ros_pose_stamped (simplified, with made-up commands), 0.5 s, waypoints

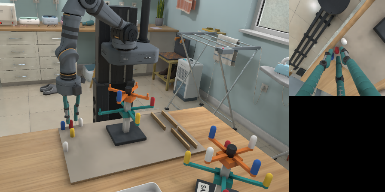R 345 -346 881, 0 0 -100, 11 99 0, 29. Base. Camera 1320 -473 1467, -81 40 -43, 41 91 9
pose: {position: {x: 0.3454, y: -0.3456, z: 0.8808}, orientation: {x: 0.055, y: 0.998, z: 0.002, w: 0.001}}
gripper: {position: 0.0293}
base: {forward: 0.0000, left: 0.0000, turn_left: 0.000}

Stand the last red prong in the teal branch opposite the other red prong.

pose: {position: {x: 0.3458, y: -0.3454, z: 0.8598}, orientation: {x: 0.055, y: 0.998, z: 0.000, w: 0.002}}
base: {forward: 0.0000, left: -0.0002, turn_left: 0.000}
